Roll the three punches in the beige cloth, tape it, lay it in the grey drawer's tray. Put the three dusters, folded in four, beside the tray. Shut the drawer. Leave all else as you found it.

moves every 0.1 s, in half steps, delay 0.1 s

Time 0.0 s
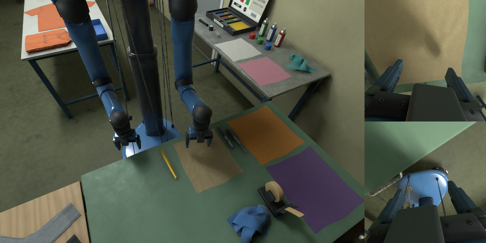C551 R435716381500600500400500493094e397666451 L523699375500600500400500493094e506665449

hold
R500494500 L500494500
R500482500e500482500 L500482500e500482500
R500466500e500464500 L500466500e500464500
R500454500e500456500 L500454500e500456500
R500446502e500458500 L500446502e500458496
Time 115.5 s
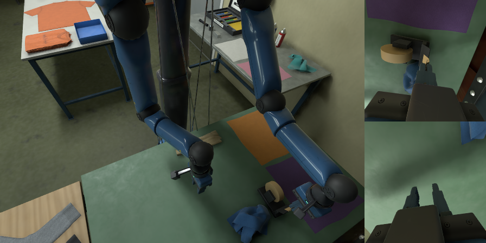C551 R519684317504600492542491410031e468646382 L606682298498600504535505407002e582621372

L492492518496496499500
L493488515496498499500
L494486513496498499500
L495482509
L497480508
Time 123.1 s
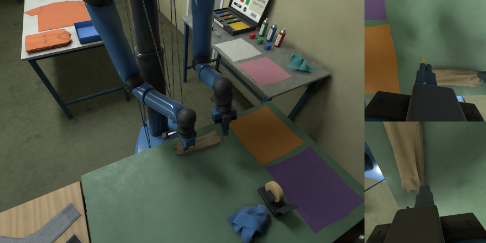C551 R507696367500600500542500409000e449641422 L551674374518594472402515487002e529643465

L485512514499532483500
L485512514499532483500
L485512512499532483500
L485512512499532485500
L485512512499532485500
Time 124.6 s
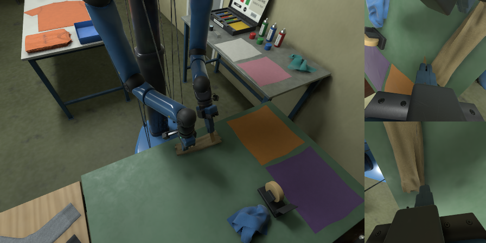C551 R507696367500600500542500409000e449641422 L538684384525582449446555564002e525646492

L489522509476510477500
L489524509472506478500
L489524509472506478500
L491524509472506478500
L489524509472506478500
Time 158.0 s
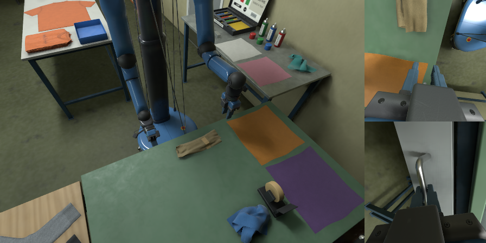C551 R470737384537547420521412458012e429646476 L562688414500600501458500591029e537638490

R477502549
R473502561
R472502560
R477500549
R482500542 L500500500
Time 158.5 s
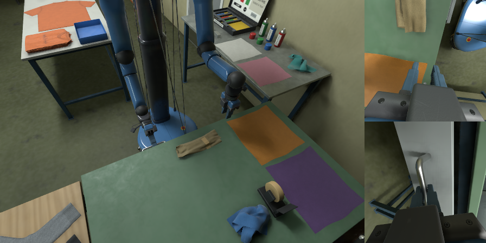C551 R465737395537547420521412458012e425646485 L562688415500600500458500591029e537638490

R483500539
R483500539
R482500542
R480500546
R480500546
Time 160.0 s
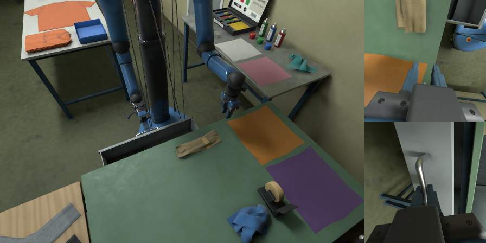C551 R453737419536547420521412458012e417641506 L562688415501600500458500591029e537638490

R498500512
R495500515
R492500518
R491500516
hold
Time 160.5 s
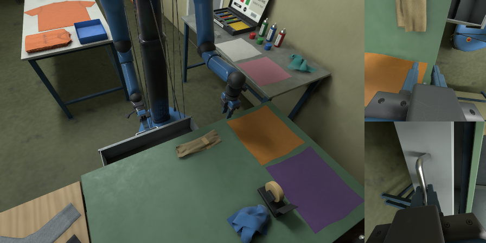C551 R452737422537547420521412458012e419641507 L562688415500600500458500591029e537638490

R496500505
hold
hold
hold
B499500500
B498500500
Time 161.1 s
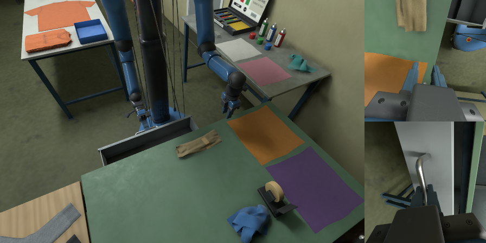C551 R452737422537547420521412458012e420641508 L563688415500600500458500591029e537638490

B496500500
B494499500
B493500500
B492500499
B491500499
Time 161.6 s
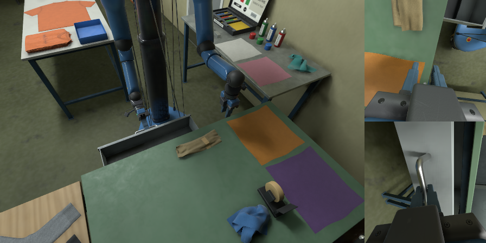C551 R451737425537547420521412458012e419641510 L561688417500600500458500591029e536638492

B489500500
B488500501
B487500500
B486499500
B485500500
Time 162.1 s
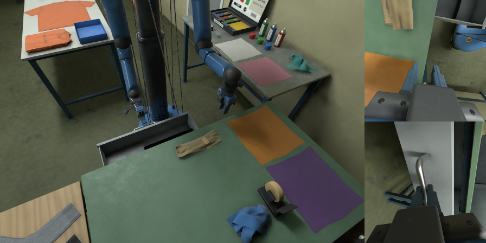C551 R448737430537547420521412458012e417641516 L558688423500600500458500591029e533638498

B485500500
B485500500
B484499500
B484500500
B484500500
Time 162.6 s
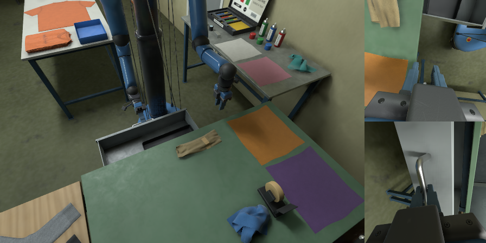C551 R444737438537547420521412458012e413641524 L555688431500600500458500591029e530638505

B483500500
B483500500
B484500500
B485500500
B486500500
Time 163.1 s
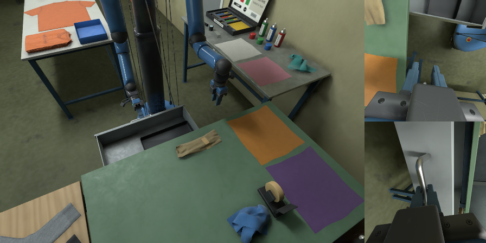C551 R440737446537547420521412458012e409641532 L551688439500600500458500591029e526638513

B486500500
B487500500
B488500500
B489500500
B490499500
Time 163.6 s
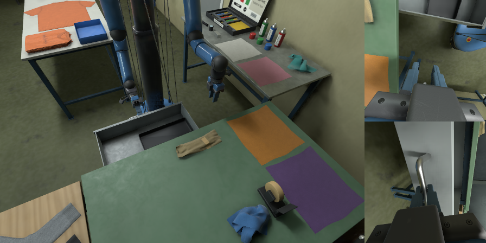C551 R437737453537547420521412458012e406641538 L548688445500600500458500591029e523638520

B491500500
B493500500
B495500500
B496500500
hold
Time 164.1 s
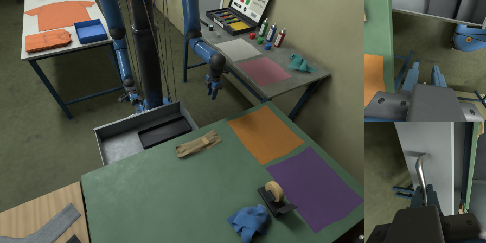C551 R436737456537547420521412458012e404641542 L546688449500600500458500591029e521638524

hold
hold
R500500500500500500520 L501500496
L502500494
L503500491
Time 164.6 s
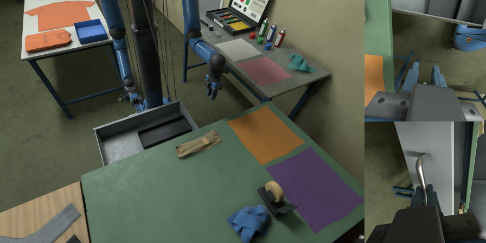C551 R435737457537547420521412458012e404641543 L546688449500600500458500591029e521638524

L503502486
R502498501504500501500 L503502486
R505498504511502504500 L503502486500500500503
R506498508516502508500 L503502486
R506498513520500509500 L503502486
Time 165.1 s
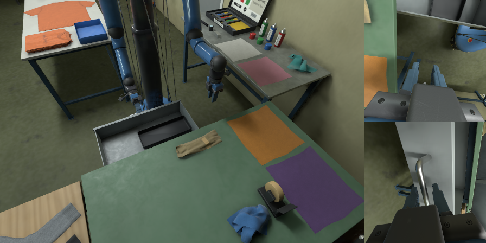C551 R436737457535552422522415453032e402640544 L547689445500600500458500591029e522637521

R502496513522500509500 L503500486
R500494513524500510500 L503500486
R497488514524500510500 L504502489
R493480515522500511500 L503502492
R491476514522500511500 L501500496
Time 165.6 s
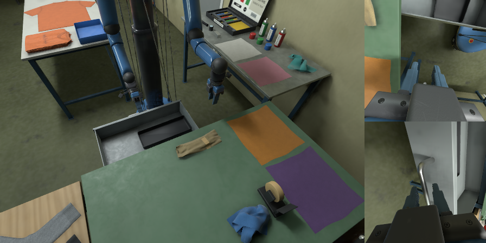C551 R436735461530571436529429436032e395637549 L547689442500600500458500591032e523635518

R494470511523500512500
R499454504523500512500
R502438494522500509500
R504434493522500509500
R506434489523500512500
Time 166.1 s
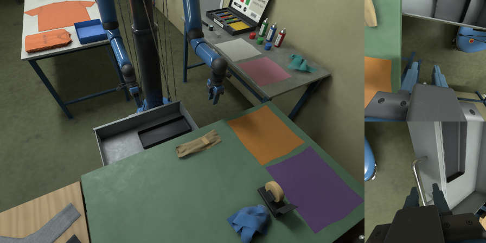C551 R435723462522585453536448423032e393635553 L547689441500600500458500591032e523635517

R516440478522500511500
R526448466518500508500
R532454456516500508500
R535458451516500508500
R537458451516500508500
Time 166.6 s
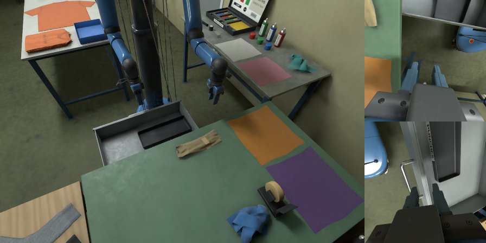C551 R441708454514594469540466415032e396639544 L547689442500600500458500591032e523635517

R537456453516500508500
R537456453516500508500
R537458451515500507500
R545468454513500506500
R554478457511500506500
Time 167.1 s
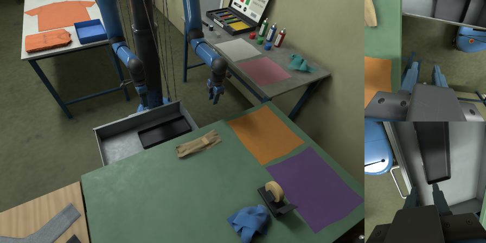C551 R452696440508598483541481411032e407645522 L548689441500600500458500591032e523635517

R561486457509500503500
R563488458508500503500
R563488458507500504500
R563488458507500504500
R563488458508500503500
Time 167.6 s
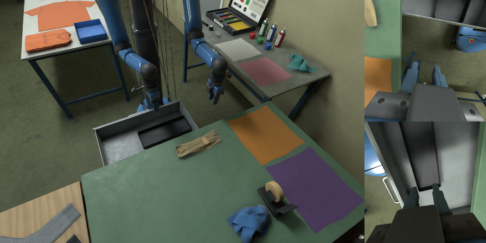C551 R469693428503600491542491410032e420644501 L548689441500600500458500591032e523635517

R563490458508500503500
R563490456508500503500
R561488457508500503500
R549490468506500502500
R535492478504500501500
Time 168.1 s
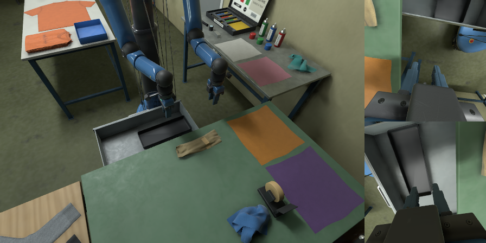C551 R485690416500600499542499409032e435637482 L548689441500600500458500591032e523635517

R516494489
hold
hold
R500500500
hold
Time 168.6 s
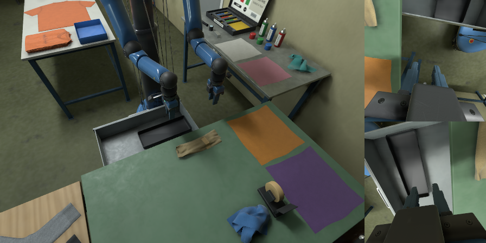C551 R488689414500600500542500409032e440633477 L547689441500600500458500591032e523635517

hold
L500498500
hold
hold
hold
B501500500
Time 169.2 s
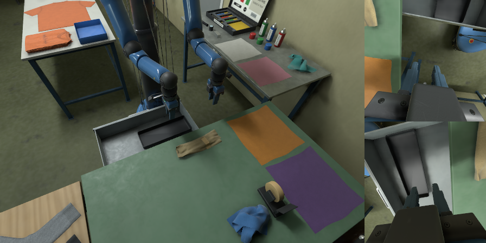C551 R489689414500600500542500409032e440633477 L548689441500600500458500591032e523635517

B505498500
B510497500
B516495500
B521494500
B525492501
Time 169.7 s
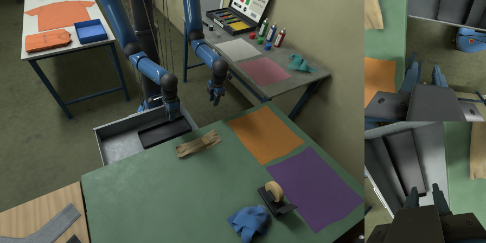C551 R489689409500600500542500409032e440633473 L548689437500600500458500591032e523635513

B528491501
B530491501
B531491500
B531490500
B530490501
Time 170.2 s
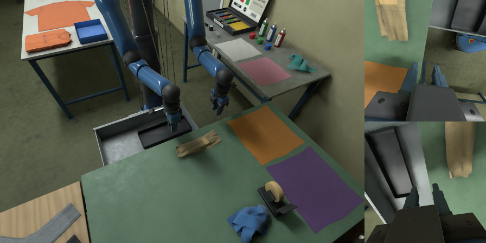C551 R492689392500600500542500409032e443633457 L551689420500600500458500591032e526635497

B529491501
B526492500
R499498502 B523493500
B519494501
B515496501
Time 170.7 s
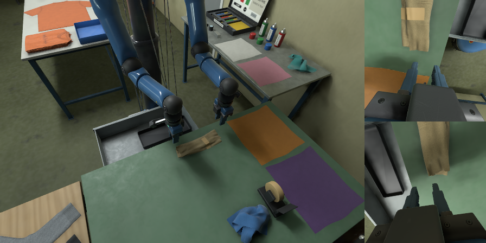C551 R494689377500600500542500409032e445633441 L553689404500600501458500591032e528635481

B509497500
hold
hold
hold
hold
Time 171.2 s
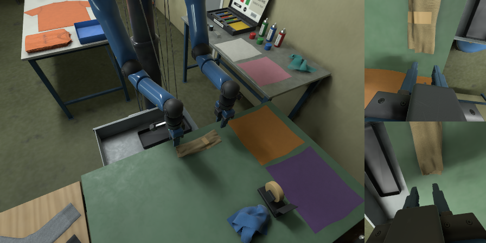C551 R494689374500600500543500409032e445633437 L553689401500600501458500591032e528635477

hold
hold
R506508496 L500508494
R509514497 L498516493
R514522496 L496522488
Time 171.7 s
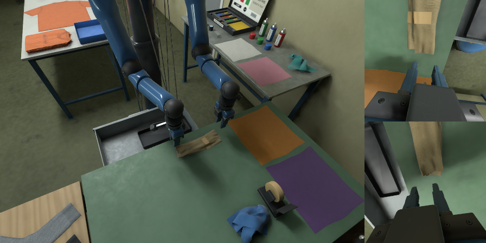C551 R495690373500600500542500409032e446633437 L553691401500600501458500591032e528635477

R517530493 L494528485
R520532490 L495532484
R523534489500502500500 L496534482500500500503
R522534491 L496534482
R520532492 L497534484
